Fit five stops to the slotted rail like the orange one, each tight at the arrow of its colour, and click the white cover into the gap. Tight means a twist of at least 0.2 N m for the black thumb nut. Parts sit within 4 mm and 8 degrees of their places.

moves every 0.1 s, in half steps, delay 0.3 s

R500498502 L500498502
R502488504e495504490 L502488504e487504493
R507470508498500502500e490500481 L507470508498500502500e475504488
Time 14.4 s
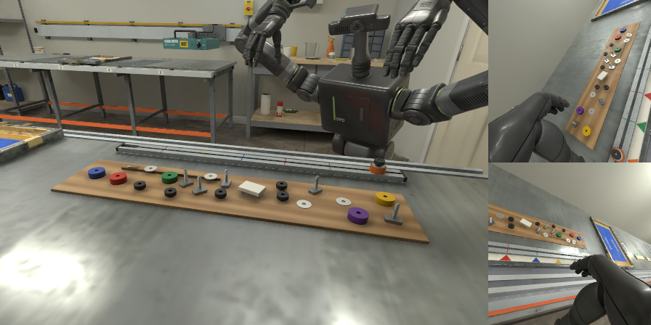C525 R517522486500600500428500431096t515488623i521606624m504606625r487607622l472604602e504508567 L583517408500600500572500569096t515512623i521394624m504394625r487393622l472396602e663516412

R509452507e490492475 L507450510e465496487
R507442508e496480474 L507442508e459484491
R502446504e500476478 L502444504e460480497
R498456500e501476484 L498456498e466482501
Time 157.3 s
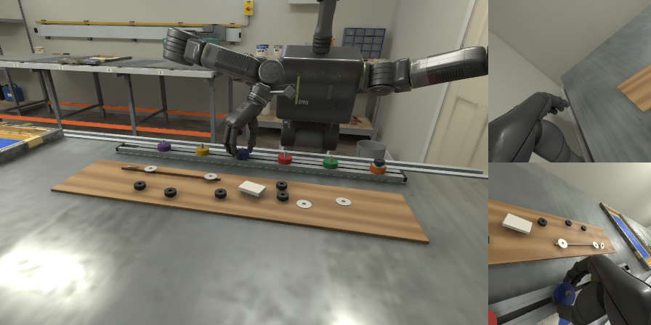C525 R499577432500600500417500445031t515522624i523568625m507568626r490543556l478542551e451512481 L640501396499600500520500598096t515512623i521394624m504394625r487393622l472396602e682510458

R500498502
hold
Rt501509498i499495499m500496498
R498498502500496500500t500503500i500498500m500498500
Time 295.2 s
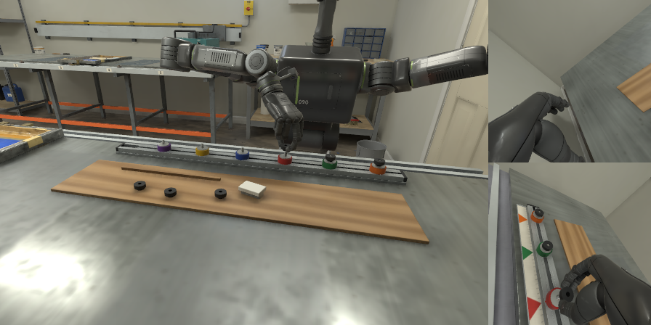C525 R529569426500600499558499419018t515527624i525559626m506562625r490543556l478542551e446518485 L640501396500600500520500598096t515512623i521394624m504394625r487393622l472396602e682510459

R498510502
R498508502
hold
hold
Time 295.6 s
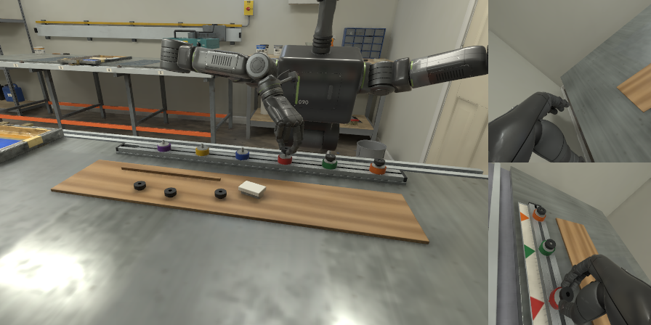C525 R530572426500600500558499419018t515527624i525559626m506562625r490543556l478542551e446519484 L640501396499600500520500598096t515512623i521394624m504394625r487393622l472396602e682510459

hold
R498498502500516500500t502514496i498493497
R498498500500532500500t502515496i498492497m500493497
R500498500500544500500
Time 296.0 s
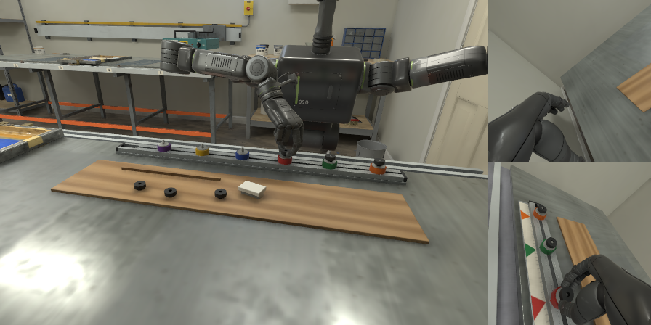C525 R530573426500600500558500419018t515527624i525559626m506562625r490543556l478542551e446520484 L640501396500600500520500598096t515512623i521394624m504394625r487393622l472396602e682510459

R500498500500550500500
R500498502500552500500e526480474
R498498502500554500500
R498498502500554500500
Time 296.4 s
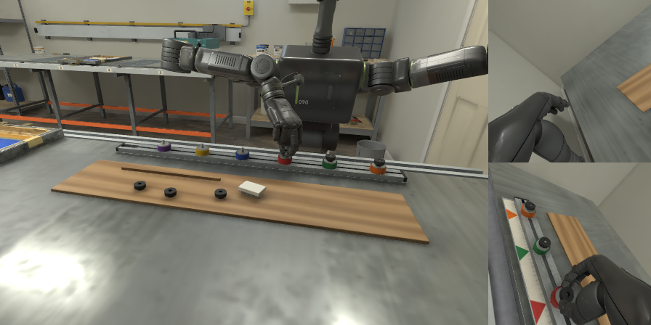C525 R530573426500600500538500407018t515527624i524558625m506562625r490543556l478542551e448518481 L640501396500600500520500598096t515512623i521394624m504394625r487393622l472396602e682510459

R498498500500554500500
R498498500500554502500
R498498502500554502500
R500498502500554500500
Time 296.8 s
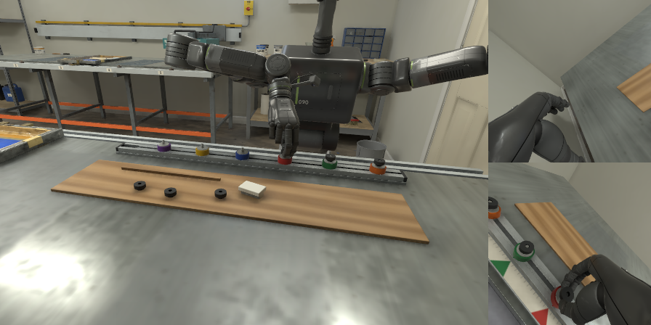C525 R529573426501600500501500400018t514527624i524558625m506562625r490543556l478542551e454514476 L640501396500600500520500598096t515512623i521394624m504394625r487393622l472396602e682510459

R498498502500554500500e548486466
R498498502500554500500
R498498502500552500500
R498498502500552500500e546486474
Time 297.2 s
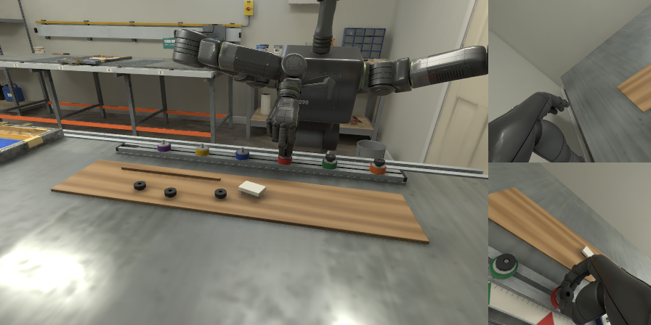C525 R529573426500600500464500407018t514527624i524558625m506562625r490543556l478542551e463512468 L640501396500600500520500598096t515512623i521394624m504394625r487393622l472396602e682510459

R498498502500552500500e551464482
R498498502500554500500e555452488 Le500500500
R498498504500554500500e556452492
R498498502500554500500e554462492
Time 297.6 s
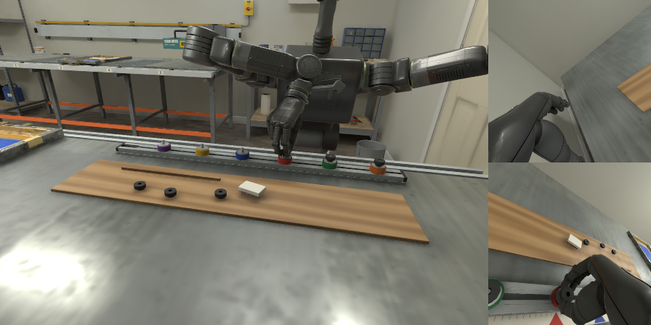C525 R529573426500600500432500426018t514527624i524558625m506562625r490543556l478542551e472508464 L640501396500600500520500598096t515512623i521394624m504394625r487393622l472396602e682510459

R498498502500554500500e554464494
R498498502500554500500e550472494
R498498504500554500500
R498498504500554500500
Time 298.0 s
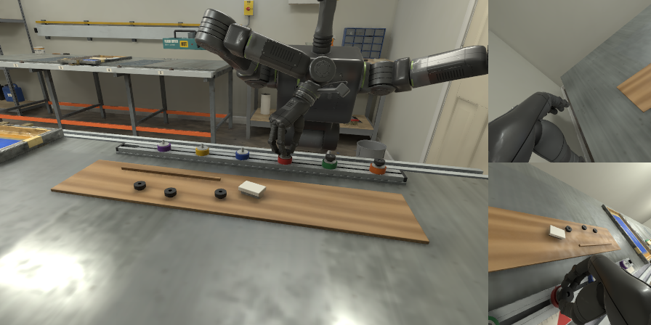C525 R529573426500600500410500457018t514527624i524558625m506562625r490543556l478542551e483499462 L640502396499600500520500598096t515512623i521394624m504394625r487393622l472396602e682510459

R498498502500552500500
R498498502500552500500
R498498502500554498500e517508491
R498498504500554498500
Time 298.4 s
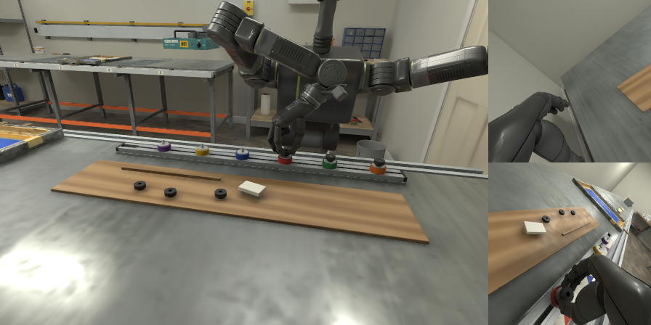C525 R529573426500600500400500494018t514527624i524558625m506562625r490543556l478542551e489498460 L640502396500600500520500598096t515512623i521394624m504394625r487393622l472396602e682510459

R498498504500552500500
R498498504500552500500
R498498502500554500500
R498498502500554498500
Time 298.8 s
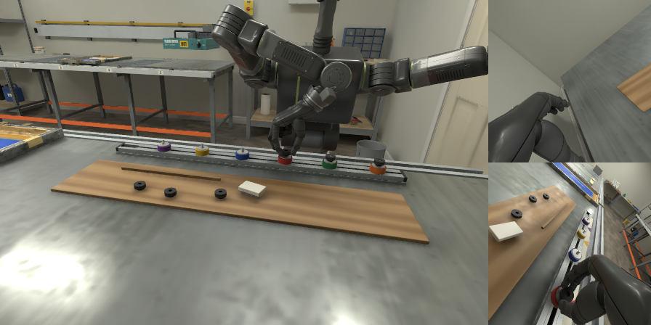C525 R529573426500600499405500532018t514527624i524558625m506562625r490543556l478542551e492500458 L640502396499600500520500598096t515512623i521394624m504394625r487393622l472396602e682510459

R498498502500550498500
R498498504500532500500
hold
hold
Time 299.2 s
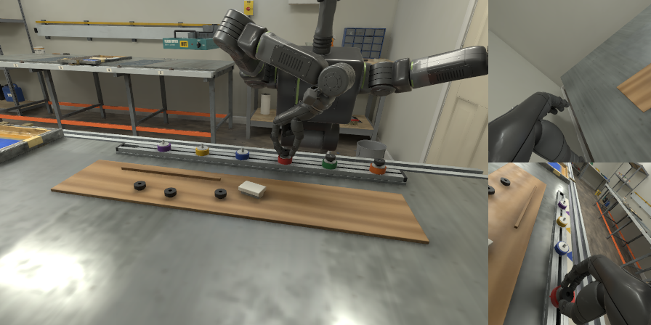C525 R529573426500600500424500565018t514527624i524558625m506562625r490543556l478542551e492503457 L640501396499600500520500598096t515512623i521394624m504394625r487393622l472396602e682510459

R498498502
hold
R498498502500498498500t502508499i499496499m500496499
R498498502500494500500t500501500i500500501m500499500
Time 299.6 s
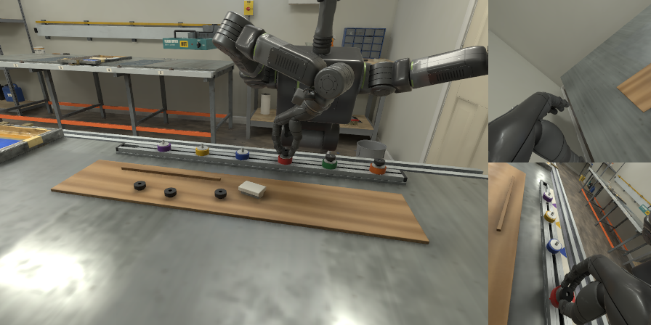C525 R529573427500600500430500571018t514527624i524558625m506562625r490543556l478542551e492503457 L640501396499600500520500598096t515512623i521394624m504394625r487393622l472396602e682510459

R500498502500492500500t500499500i500501500m500501500
R500498502500490500500t500499500i500502500m500502500
R500500502500470500500t500498499i500502499m500503499
R500498502500432500500t500497500i500503500m500503500e503482508
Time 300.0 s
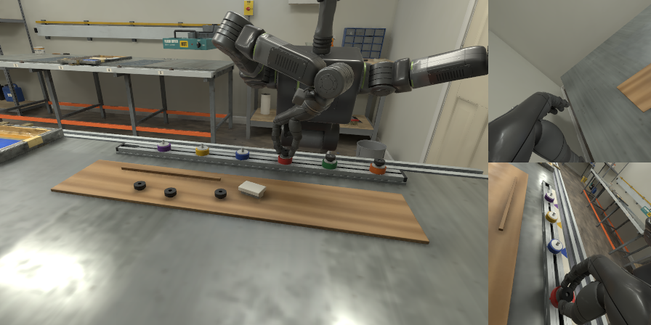C525 R529573427500600500428500569020t515526625i525560626m506563626r490543556l478542551e492503457 L640501396499600500520500598096t515512623i521394624m504394625r487393622l472396602e682510459

R500498502500404500500t500495500i500509500m500505500r500498504l501498502
R500496502498394500500t500498500i499508500r500499503l501497503
R498498502498392500500t500501500r500498507l500498505e473478520
R498498502500392500500r500500504
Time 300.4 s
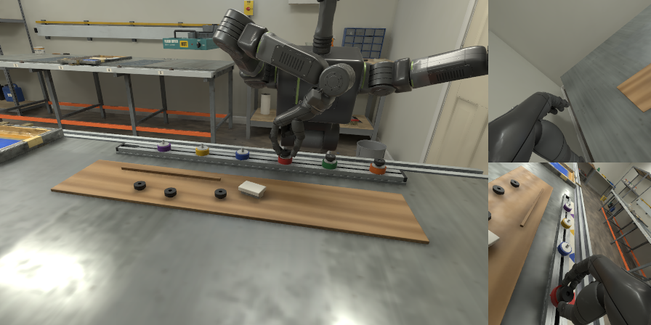C525 R529573426500600500406500534027t515523624i525564626m506567625r490543556l478541551e492500458 L640501396499600500520500598096t515512623i521394624m504394625r487393622l472396602e682509459

R500498502500392500500r500500504l500500503
R500498502500392500500r500500502
R500496502500392500500r500500502l501500502e427494542
R498496504500394500500
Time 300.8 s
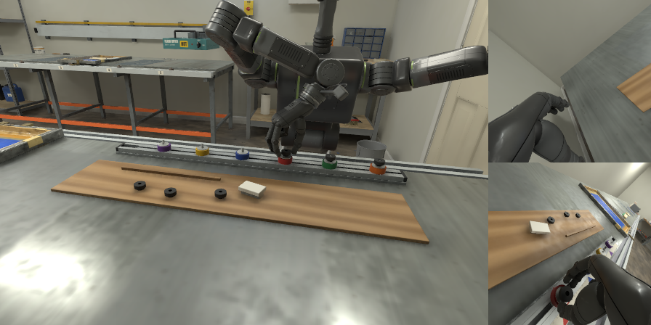C525 R529573426500600500409500460031t515523624i524570626m506569625r490542563l478539556e484497463 L640501396499600500520500598096t515512623i521394624m504394625r487393622l472396602e682509459

R498498504500394500500r500500502l500500502
R498498502498394500500r500499501
R498498502500394498500l500500501e412534561
R498500502500396498500r500499501
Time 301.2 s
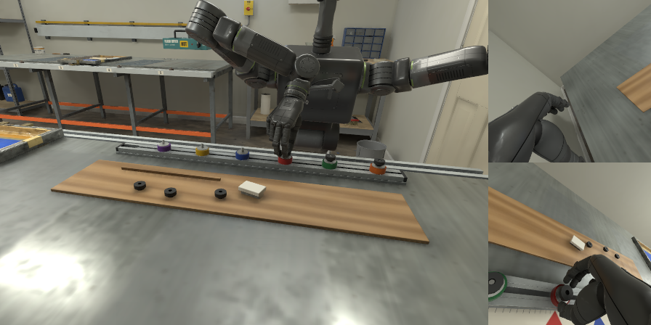C525 R529573427500600501462500407031t515524624i524570626m506569625r490541565l479539558e467498473 L640501396499600500520500598096t515512623i521394624m504394625r487393622l472396602e682510459

R498498502500402498500e446524550
R498498500500412498500
R498496498500422498500
R498498498500442498500e483522509
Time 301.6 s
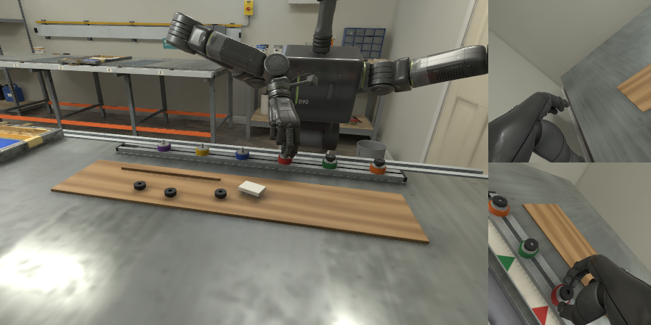C525 R529573427499600500534501406031t515524624i524570626m506569625r490540566l479539559e452504484 L640501396500600500520500598096t515512623i521394624m504394625r487393622l472396602e682510459

R498498500498470498500
hold
hold
hold
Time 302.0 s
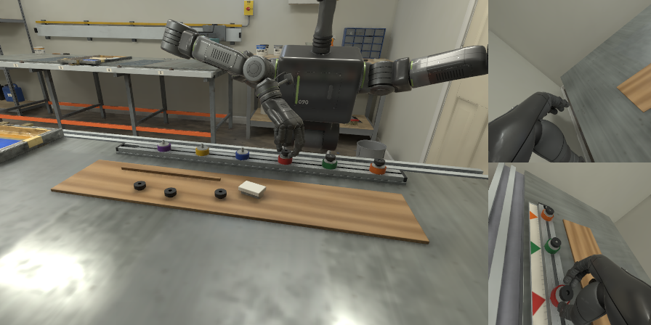C525 R529573426500600499569500427031t515524624i524570626m506569625r490540566l479539559e448507487 L640501396500600500520500598096t515512623i521394624m504394625r487393622l472396602e682510459

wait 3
R500500502
hold
R498500502502500500500
R498498502
R498498502500500500500
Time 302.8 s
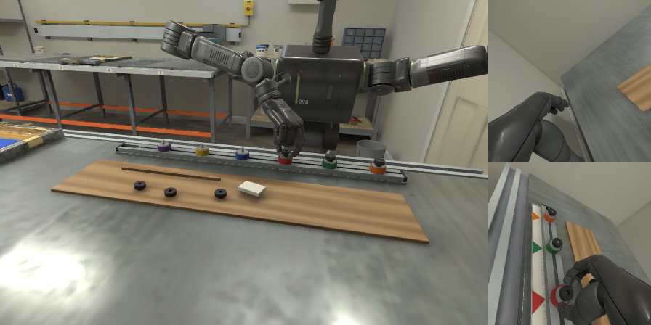C525 R530573427500600499569499428031t515524624i524570626m506569625r490540566l479539559e448507487 L640501396499600500520500598096t515512623i521394624m504394625r487393622l472396602e682510459

Rt500503500i500497500m500497500
R498498502500504500500t500505500i500494500m500495500
R498498502500508500500m500495500
R500498502500510500500t500504500i500494500m500495500
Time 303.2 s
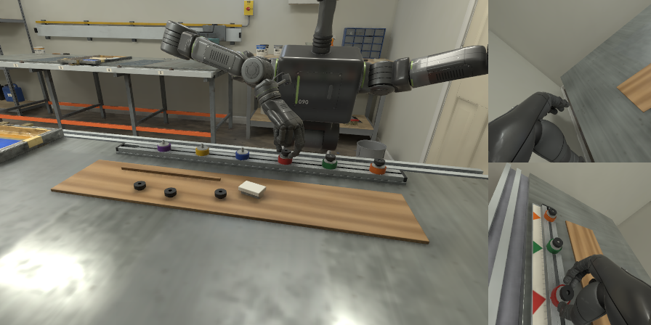C525 R529573427500600500569500428030t515524624i524570626m506569625r490540566l479539559e448508487 L640501396499600500520500598096t515512623i521394624m504394625r487393622l472396602e682510459

R500498502500510500500t500502500m500497500
R498498502500514500500t501505499i500497499m500498499r500500499
R498498502498522500500t502511497i499496498m500496498r500500497l500500498
R498498502500544500500t502515496i499494498m499494497l501500497
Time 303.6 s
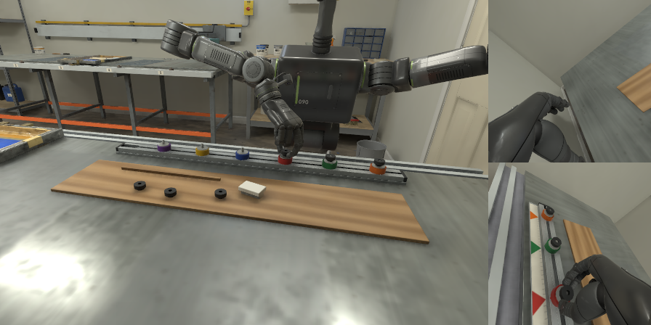C525 R529573427500600500565500424021t515527625i524564626m506564626r490540566l479539559e449507486 L640501396499600500520500598096t515512623i521394624m504394625r487393622l472396602e682510459

R500498504500566500500r500500497
R500498502500582500500t502514496i499492498m500493497r500500497l501501497
R500498502500596500500r500500497
R500498502500602500500r500500497l500500498
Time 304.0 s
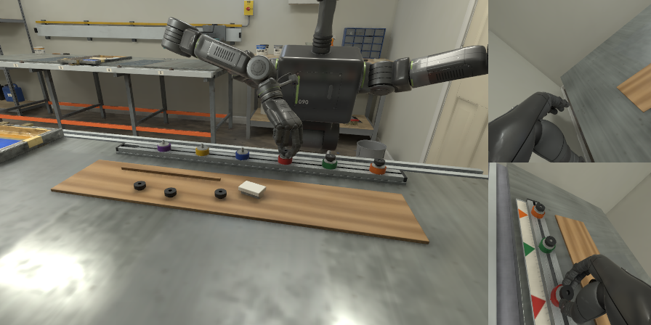C525 R529573427500600500546500411019t514530624i524564625m506564625r490540564l479539557e451504485 L640501396500600500520500598096t515512623i521394624m504394625r487393622l472396602e682510459

R500498502498606500500r500500497l500500498
R500498502500606500500e596472440
R500498502500606500500t503513496r500501497l500501498
R498498502500606502500
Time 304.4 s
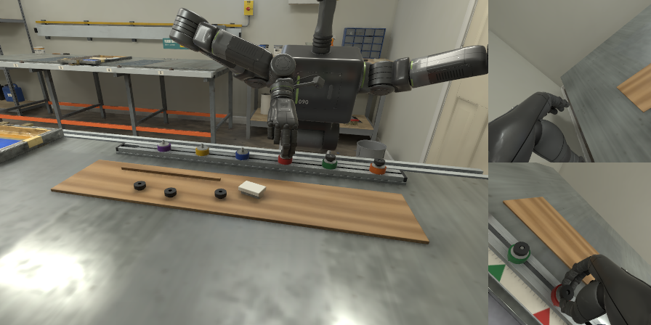C525 R529573427500600500481500402018t514530624i524563626m507563625r490540560l479540554e465498474 L640501396500600500520500598096t515512623i521394624m504394625r487393622l472396602e682510459

R498498502502606500500e585502455
R500498502502606500500r499501499l500501499
R500498502502608500500
R498498504502608500500
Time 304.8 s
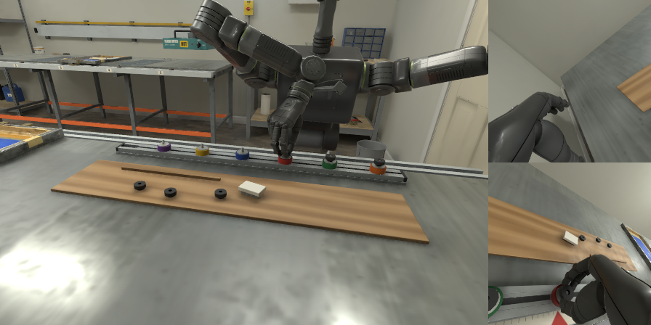C525 R529573426500600499420500441018t514530624i524563626m507563625r491541557l479541552e482496465 L640501396499600500520500598096t515512623i521394624m504394625r487393622l472396602e682510459

R498498504502606500500i498492498m499493498r500502499e540520477
R498498502500606500500
R500498502500606498500
R498498502500586498500
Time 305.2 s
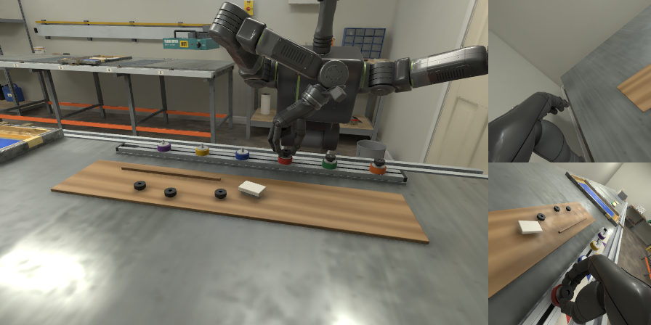C525 R529573426500600500401500511018t515530624i524563626m507563625r490542556l478541551e492499459 L640502396500600500520500598096t515512623i521394624m504394625r487393622l472396602e682510459

R498498502500548500500
R498498502500516500500
hold
hold
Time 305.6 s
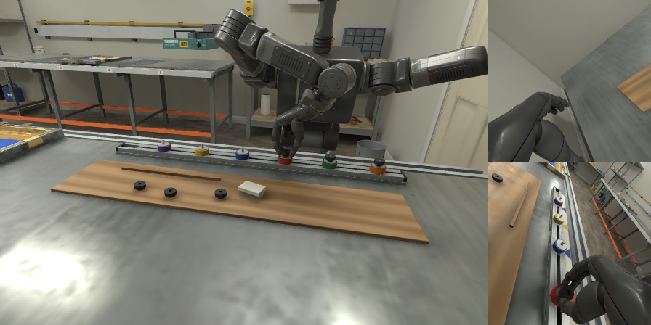C525 R529573426500600500428500570018t515530624i524563626m506563625r490543556l478541551e493503457 L640501396500600500520500598096t515512623i521394624m504394625r487393622l472396602e682510459

R498498502500496500500t502511497i499493498m500495498
R498498502500492500500t501504499i499497499m500498499
R500498502500490500500t500499500i500501500m500501500
R500498502500484500500t500499500
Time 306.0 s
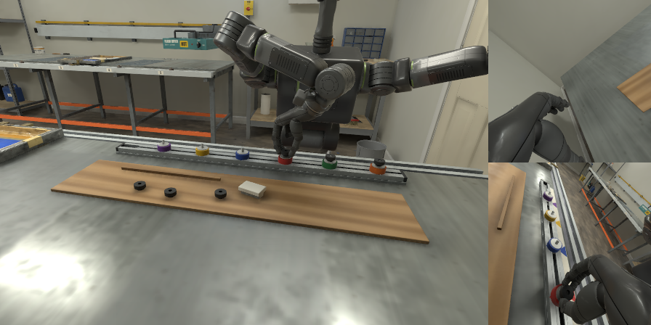C525 R529573426500600500430500571018t515530624i524563626m506563625r490543556l478541551e493503457 L640501396499600500520500598096t515512623i521394624m504394625r487393622l472396602e682510459

R498498502500452500500t500499500i500502500m500502500
R498498502498416500500t500498500i500502500m500503500e497480510
R498498504498396500500t500496500i500505500m500506500r500499501l500500501
R498498504500392500500t500496500r500498504e477474520
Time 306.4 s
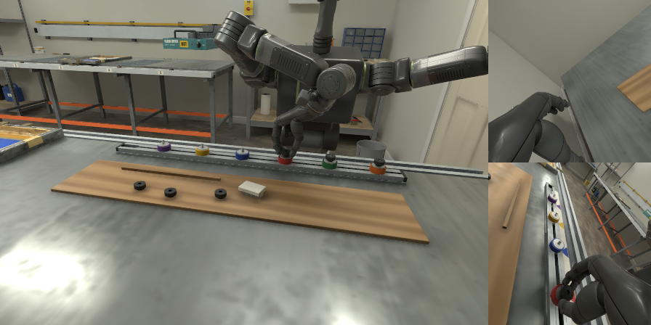C525 R529573426500600500423500564022t515528624i524565626m506564626r490543556l478541551e493502457 L640501396499600500520500598096t515512623i521394624m504394625r487393622l472396602e682510459

R500498502500392500500m500503500r500499503l501498505
R500498502500392500500t500499500r500498506l500499503
R498498502500394500500r500499505l501497504
R498496502500392500500t500501500r500500504l501498503e431494537
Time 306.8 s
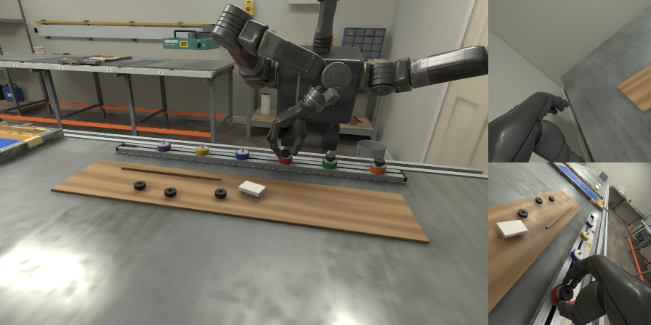C525 R529573426500600500400500497030t515524624i524569626m506570626r490542558l478541552e489497461 L640501396499600500520500598096t515512623i521394624m504394625r487393622l472396602e682509459

R498496502500392500500r500500502l501499503
R498498504500394500500r500500502e414508551
R498498504498394500500
R498498502498392500500r500500502l500501501
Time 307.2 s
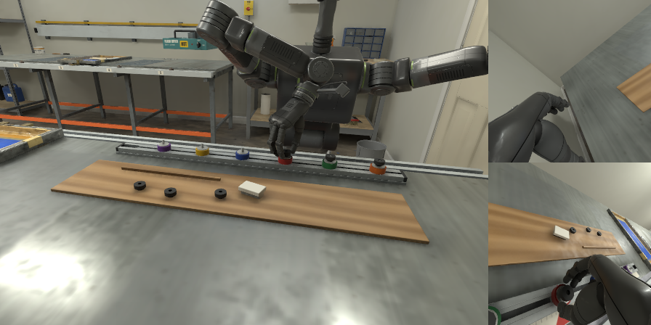C525 R529573426500600500431500428031t515524624i524570626m506570626r490541564l479538557e474496468 L640502396499600500520500598096t515512623i521394624m504394625r487393622l472396602e682510459

R498498502500394500500e412536561
R496498502500398498500e434528557
R498498500500410498500
R498498500500420498500e468520529
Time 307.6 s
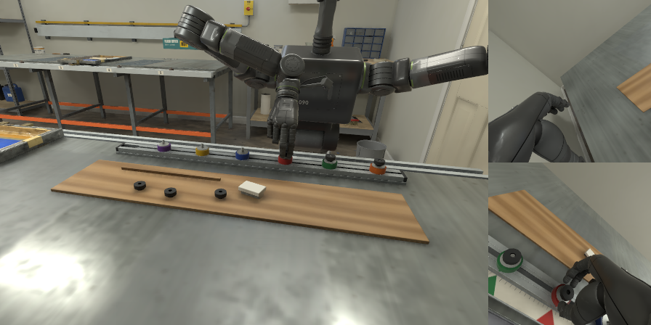C525 R530573427499600500500500400030t515524624i524570626m506570626r490540566l479539559e457502480 L640501396499600500520500598096t515512623i521394624m504394625r487393622l472396602e682510459

R498498500500430498500
R498498500500454498500
R498498500500480498500
hold
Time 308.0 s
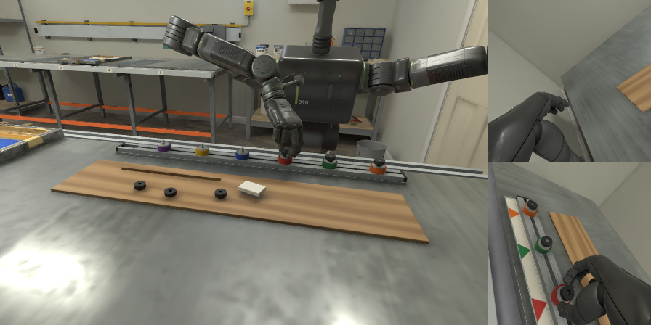C525 R530573427499600500558500419030t515524624i524570626m506570626r490541566l479539559e449506486 L640501396499600500520500598096t515512623i521394624m504394625r487393622l472396602e682510459

R498498502
hold
R498500502500502500500t500504500i500493499m500495499
R498500502500506500500
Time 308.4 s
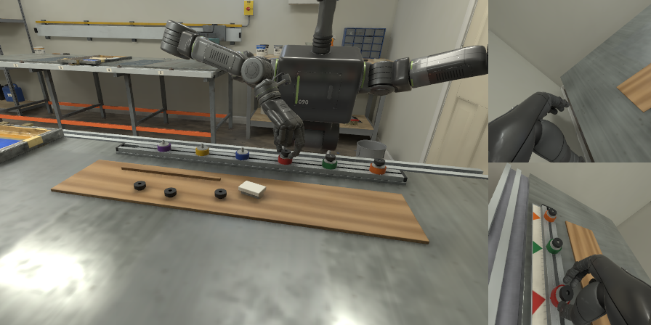C525 R529573427500600500569499428030t515524624i524570626m506570626r490541566l479539559e448507487 L640501396499600500520500598096t515512623i521394624m504394625r487393622l472396602e682510459

R500498502500510500500i500493500m500495500
R500498502500510500500t500503500i499498500m500496500
R500498502500512500500t500499500i499501500m500496500
R498498502500514500500m500495500e508484499
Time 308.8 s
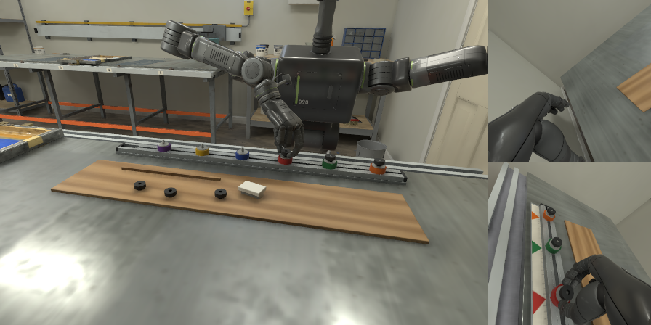C525 R529573426500600500567500425022t515527624i524564625m506565625r490541566l479539559e449507487 L640501396500600500520500598096t515512623i521394624m504394625r487393622l472396602e682510459

R498498502500530500500t500502500i500497500m501500500e510488495
R498498502500554502500t501509498i500494499m500499499r500500498l500500499
R500500504500572500500t501511498m500498499r500500497l500500497
R500498502500588500500t502511497i499495498m500496498l501500497
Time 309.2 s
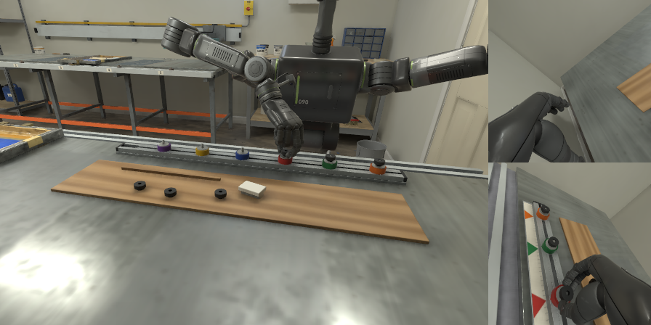C525 R529573426500600500557500418022t515526624i523564626m506562626r490541566l479539559e450504486 L640501396500600500520500598096t515512623i521394624m504394625r487393622l472396602e682510459

R500498502500600500500t503511497i499494498m500495498r500500497
R500498502500606500500t503512497i499493498m500494497r500500497l501501498
R500498502498606502500t503513497m499493498l500500498e596464438
R500498502500606502500i498492498r500500497l500500498
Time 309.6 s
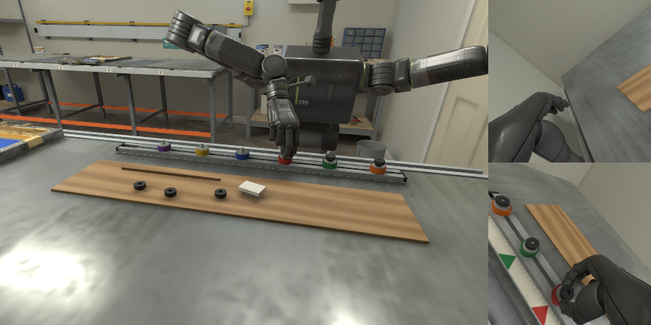C525 R529573427501600501501501400019t514529624i524563625m506564625r490540563l479539556e458500479 L640501396500600500520500598096t515512623i521394624m504394625r487393622l472396602e682510459

R500498502500608502500t504513497l500500498
R500498502500608500500m500494497r500500497l500501498
R498498502500608500500e579502460
R498498502502606500500
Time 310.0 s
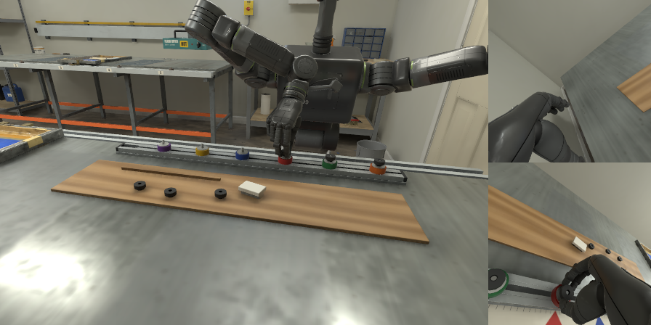C525 R529573426501600500434500425019t514529624i524563626m506563625r490540560l479540554e476495468 L640501396499600500520500598096t515512623i521394624m504394625r487393622l472396602e682510459

R500498502502606500500m500495498r500501498l500501498
R500498504502608500500
R498498502502608500500e534524477
R498498502502606500500t502514496r499501499
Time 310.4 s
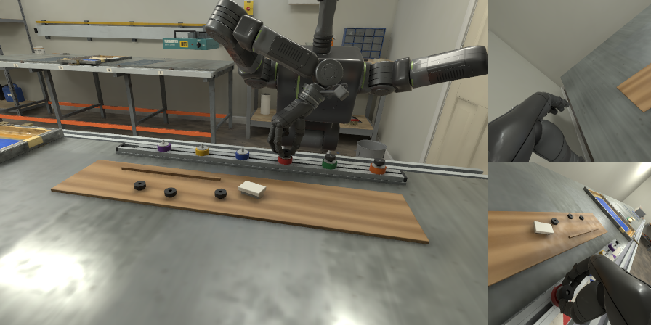C525 R529573426500600499400500490019t515529624i523563626m506562625r490541558l479541552e489497461 L640501396500600500520500598096t515512623i521394624m504394625r487393622l472396602e682510459

R498498502500602500500
R498498502500572500500
R498498502500532498500
hold
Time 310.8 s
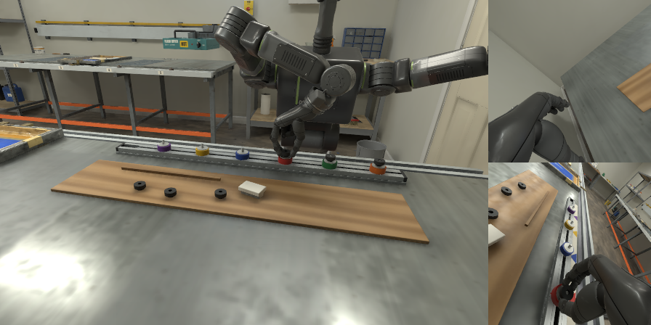C525 R529573426500600500421500561019t515529624i523563626m506562625r490542556l478541551e494502457 L640502396499600500520500598096t515512623i521394624m504394625r487393622l472396602e682510458

hold
R498498502500496500500t502508498i499495499m500497499r500501500
R498498502500492500500t500501500i500499500m500499500r500501500
R500498502500490500500t500499500i500501500m500501500r500499500
